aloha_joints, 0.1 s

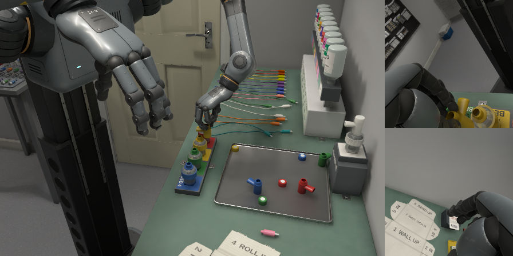R joints 60 98 -34 132 85 -77 56, 516 -253 507, 0 0 -100, 100 0 0, 96, tips 17 -13 122, 29 106 124, 6 107 125, -18 107 121. L joints 70 93 -118 116 -43 45 58, 300 234 149, -3 -6 -100, 42 91 -6, 8, tips 17 -34 123, 25 -60 124, 6 -58 124, -13 -42 57. Torso joints 830. Base. Camera 851 -530 729, -53 66 -53, 79 61 -4
[1.218, 1.629, -2.059, 2.029, -0.742, 0.791, 1.014, 0.09, 0.017, -0.034, 0.123, 0.025, -0.060, 0.124, 0.006, -0.058, 0.124, -0.013, -0.042, 0.057, 1.042, 1.706, -0.589, 2.300, 1.485, -1.347, 0.974, 1.00, 0.017, -0.013, 0.122, 0.029, 0.106, 0.124, 0.006, 0.107, 0.125, -0.018, 0.107, 0.121, 0.830, 0.000, 0.000, 0.000]

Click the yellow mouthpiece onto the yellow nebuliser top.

[1.187, 1.670, -2.074, 2.092, -0.779, 0.757, 1.012, 0.00, 0.021, -0.063, 0.110, 0.024, -0.045, 0.118, 0.006, -0.043, 0.116, -0.013, -0.042, 0.057, 1.043, 1.700, -0.592, 2.297, 1.480, -1.350, 0.974, 1.00, 0.017, -0.013, 0.122, 0.029, 0.106, 0.124, 0.006, 0.107, 0.125, -0.018, 0.107, 0.121, 0.830, 0.000, 0.000, 0.000]
